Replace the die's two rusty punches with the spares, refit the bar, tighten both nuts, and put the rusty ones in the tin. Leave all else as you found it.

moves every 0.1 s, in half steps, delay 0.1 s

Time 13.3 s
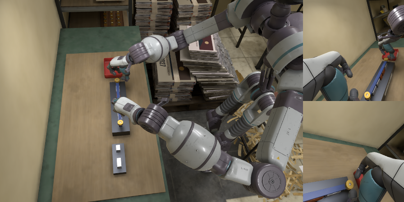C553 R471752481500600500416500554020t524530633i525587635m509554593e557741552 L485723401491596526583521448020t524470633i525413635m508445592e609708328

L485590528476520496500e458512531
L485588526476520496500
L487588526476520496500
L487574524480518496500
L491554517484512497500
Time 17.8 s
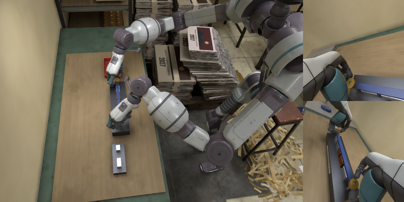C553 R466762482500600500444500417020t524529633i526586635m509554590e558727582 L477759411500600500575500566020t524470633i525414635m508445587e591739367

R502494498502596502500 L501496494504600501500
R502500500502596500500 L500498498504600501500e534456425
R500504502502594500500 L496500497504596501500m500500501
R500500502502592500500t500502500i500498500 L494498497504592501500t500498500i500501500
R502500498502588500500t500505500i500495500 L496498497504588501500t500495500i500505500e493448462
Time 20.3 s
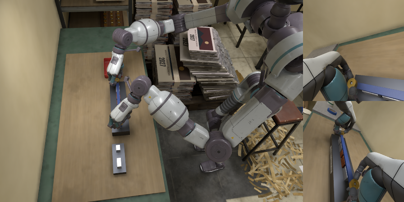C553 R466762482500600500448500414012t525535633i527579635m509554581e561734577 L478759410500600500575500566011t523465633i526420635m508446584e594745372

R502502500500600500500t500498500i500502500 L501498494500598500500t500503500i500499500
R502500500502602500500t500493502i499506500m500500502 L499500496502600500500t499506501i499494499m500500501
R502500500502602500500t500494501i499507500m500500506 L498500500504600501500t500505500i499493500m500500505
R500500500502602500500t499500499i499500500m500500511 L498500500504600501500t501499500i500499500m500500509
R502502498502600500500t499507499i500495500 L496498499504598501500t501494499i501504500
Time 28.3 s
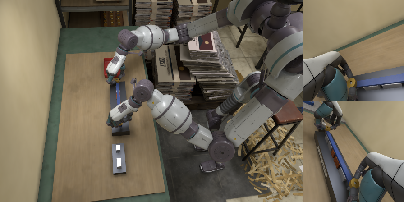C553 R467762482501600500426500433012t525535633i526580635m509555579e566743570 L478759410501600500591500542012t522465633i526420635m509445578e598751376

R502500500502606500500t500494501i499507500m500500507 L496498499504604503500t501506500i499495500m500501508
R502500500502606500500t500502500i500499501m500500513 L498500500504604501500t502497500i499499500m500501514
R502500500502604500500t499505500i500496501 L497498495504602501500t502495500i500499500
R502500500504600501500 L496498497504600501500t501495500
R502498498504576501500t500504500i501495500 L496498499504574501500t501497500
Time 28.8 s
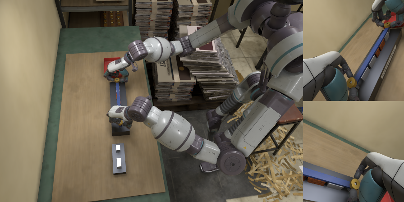C553 R467762482501600498404501528014t524533634i526581635m509554592e569754546 L477759410500600499583499445014t524465633i525415635m509446592e598738357

R502500498504544501500t501504498i501496498m500500499 L496496501504542499500t500498500
R502500502504518501500t502509496i502491496m500499496 L497500504502516498500
R502500502502502498500t502514494i502487493 L499498504500500500500t500503499
R500500500502468500500m500500496 L500500502500466500500t501498498i501505499m500500498
R498498500502428500500t501515494i502486494m500500496 L500500500500430500500t501491496i501510497m500501496
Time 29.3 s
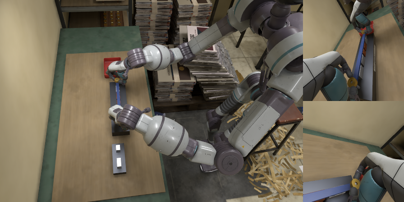C553 R468762482500600500414500551009t524536632i526578634m509554589e569754542 L477759410499600500567500426015t524465633i525415635m509446593e596736357

R498498502500404500500m500500496e509486605 L502500500500406500500t502485494i503515494
R498498502498398500500i503485494m500500496 L502496502500398502500i502511495m500500496
R496498501498396500500m500500496 L502498502498396502500t502486494i502512495m500500496
R496500499496394499500 L500498502498394502500m500500496
R498500500496392499500m500500496 L498498502498392500500t503485494m500500496
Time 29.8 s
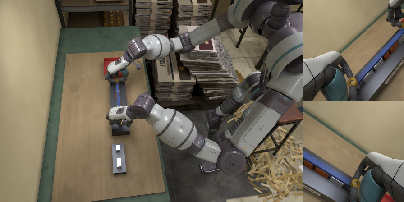C553 R467762482500600502403501477009t524537633i527578634m509554584e569749561 L477759410500600501600500492009t524462632i526420633m509446587e602744362

R498500500496396499500 L498496502498394500500i502512495m500500496
R496500499496402499500t502512496i501488495 L498496502496402499500t502488495i501509496
R498500498496428499500t500505498i501495498m500500501 L498496500496428499500t501495498i501504498m500500501
R501500496496462497500t498500499i501499499m500500502 L498496500496462499500t500500499i500499500m500500503
R505502495498518498500t498499499i501499499 L498498498496518499500t501500500
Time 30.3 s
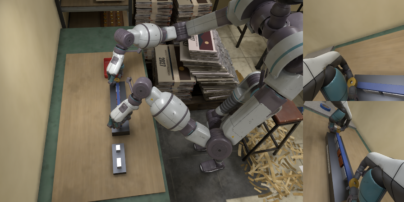C553 R466762482499600500455500411010t525537633i526579636m509554581e561737572 L478759410499600502569499572010t522464633i526421634m509446583e594752385

R507502497500566498500i501499499 L496498497498568500500t501500500i500498500
R506500499500594498500t499499500i500500499 L499498494500596500500t501501500e540478408
R502500498500604500500t500497500i500502499 L499498494502602500500t500503501i500497500
R500502498500606500500t501494501i500506499m500500503 L497500495502604500500t500504501
R502502500500606500500t501494501i499506500m500500507 L496500499504606501500t500503499i500498499
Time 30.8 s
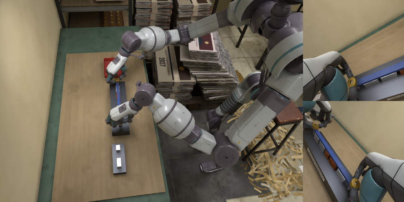C553 R467762482501600500414500449013t523534633i527580635m509554582e567744569 L478759410500600499597500523013t524465633i526418634m509446585e600748369

R500498500502606500500t501499501i499498501m499500511 L496498499504604501500t501497500i500501501m500499508
R502498500502604500500t501500500i499496501 L496496497504602501500t501495500i500503501
R502500498504600501500 L498498498504598499500
R504500499504574501500i500495500 L496498499504572499500t500497500i500501501
R502500498504542501500t500504499i500497499m500500499 L498498502504540501500t500501500i500500499
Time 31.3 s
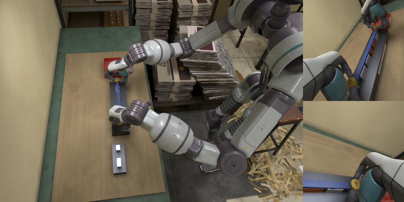C553 R467762482501600498407501537017t524530633i526581635m508554593e568753547 L477759410500600498577499437012t524464633i526417635m509445593e598736356

Rt500501500i500499500m501500500 L501500504t500498498i501506497m500500499
R504498503502498500500t500504500i500498500 L501498504502498500500t501492496i502512495m500501496e499508508
R502498502502460500500t500505499i501495498m500500499 L501498504500462498500t501486494i503517493e517540528
R500498500502422500500t501511496i502488495m500500496 L504498503500424498500m500500496e532558535
R500498502500402500500t501515494i503484492 L505498505498402500500t502485494i503515494m500500496
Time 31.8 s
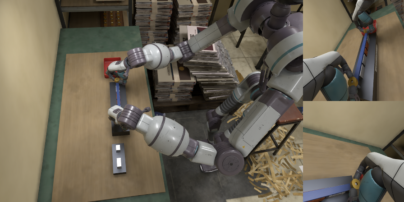C553 R467762482500600500410500544012t524534633i526578635m509554593e568753544 L476759410500600500572500431009t524463632i526420635m509446590e596737358

R500498502498396502500m500500496 L503496505498396502500m500500496
R500498500496394501500t501515495i503484493m500500496 L503496505498394502500i502513495m500500496
R500498500496392499500m500500496 L501496504498394502500m500500496
R498498500496392499500m500500496 L499496504496394501500
R498498502496396499500m500500496 L499496504496396501500t505485493m500500496
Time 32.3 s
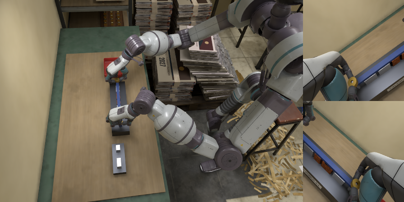C553 R467762482500600502410501456009t524536633i526577635m509554586e567746567 L477759409501600502599499515008t522462633i526422634m509446584e601749370

R498498502496406499500t502510496i502489495m500500498 L497496504494404501500t504489495i502509496m500500498
R498500498496434499500t498503498i501496498m500500501 L497496504494434499500t501497499i500503499m500500501
R501502496496472497500t494500499i501498498m500500503 L497496504496472499500t500499500i500499500
R505502497498526498500t494499499i501499498 L498496502498526500500t501500500
R504502499498570498500t494499499 L496498499498570500500t501500500i500499500
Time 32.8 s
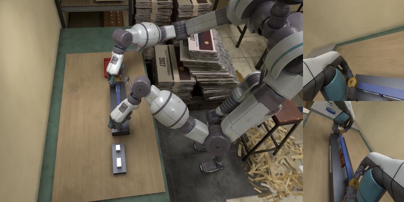C553 R466762482499600500455500411011t532535634i526580637m509554584e561736572 L478759410499600501569499572010t520464633i526421635m509446582e594754388

R504500501500592500500t494499500i500499499 L498498498498594500500t501501499e537482409
R502500500500600500500t496496500i499502499 L498498498500602500500t501504500i500497499
R500500500500604500500t498493501i499507499m500500502 L496498497504604501500t501506500i499495499m500500504
R500500500500606500500t500495500i499507500m500500505 L496500499504606501500t502505500i499495499m500500507
R502498500502606500500t501504500i500497501m500500507 L496498497504604501500t502496501i499498501m500500509
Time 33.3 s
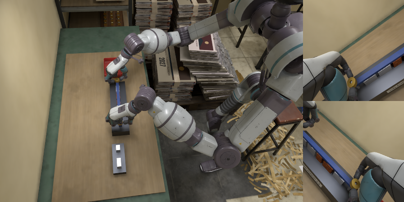C553 R467762482501600499405501468017t523531633i526582635m509554586e568746567 L478759410501600499600499502016t522468633i526417634m509446584e601748369

R502498498502604500500t501508500i501496501 L498498498504602501500t502495500i500499501
R502500498504596501500t501510500i501495500 L496498497506594501500t501496500i500499501
R502500498504570501500t500501500i500495500 L496498499504568499500t501497500
R502500498504538501500t500501498i500496498m500500499 L496498501504538499500
R500500502504516501500t501506496i501492496m500500496 Lt500499500
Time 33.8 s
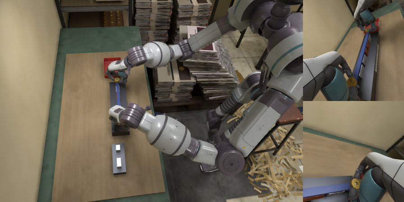C553 R468762482500600498412501548012t524535634i526580636m509554593e567753544 L477759410499600499569500428015t524465633i525414635m509446592e596737358

Rt502512495i502488494 L500498502502504500500t500499500
R502498500t501508497i501493497m500500496 Lt500500499i500504499
Rt501506498i501494498m500500496 Lt501494497i502510497m500500497
Rm500500496 Lt501488494i502515494m500501496
Rm500500496 Lt501487494i502513494
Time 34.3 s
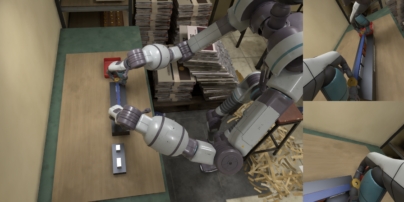C553 R468762482500600500416500554010t524536632i526578634m509554588e567752541 L477759410499600501564501423012t524463633i526417634m509446592e595736358

R500498502500498500500m500500496 L500498500498496500500t501488496i502511496m500500496
R500498502500468500500 L500498500498468500500m500500496
R498500502500430500500t500507498m500500496 L500500502500430500500m500500496
R497500504498406500500t501509497i502491496e511486604 L502500502500406500500t502487494i502511495m500500496e535546519
R498498502498396500500t501510496i502489495m500501497 L500500502498398500500t502486494i502512495m500500496
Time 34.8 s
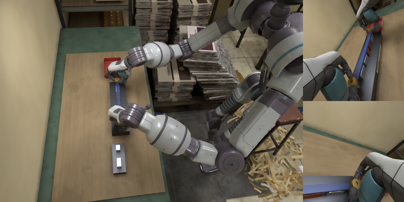C553 R467762482500600501403500525010t524536633i526578635m509554581e568751554 L477759410500600501585500448008t524462633i527420634m509446585e600741360

R498500502498394500500t501513495i502487494 L498500502498396500500m500500496
R498500500496394499500t500514494i502486493m500501499 L498500502498394502500m500499497
R498498500496396499500t501515494i503485493 L498500502498396502500
R496498499496398499500t501514494 L498500502496398499500
R496498499496402499500t501513495i502486494 L496500499496402499500t502486494i501509496m500499499
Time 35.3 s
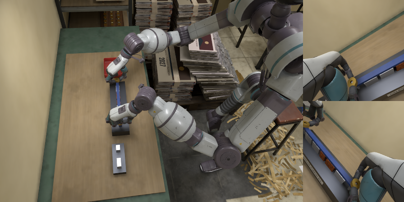C553 R467762482500600502417501445009t524537633i526578635m509555579e566743571 L478759410499600502596500528009t524463633i527421634m509446580e600750372

R496498499496424499500t500506498i501493498 L496498499496424499500t501494498i500504499
R501500496496454499500t499500500i500499499 L498498498496456499500t501500500i500499500m500501500
R503502496498506498500t499499500i500499499 L499500496496506497500t501500500m500501501
R505502497498556498500t499499500i500500499 L499500496498556498500t501500500i500499500e523490443
R504502499500586498500t499499500i500500499 L499502494498588498500i500499500
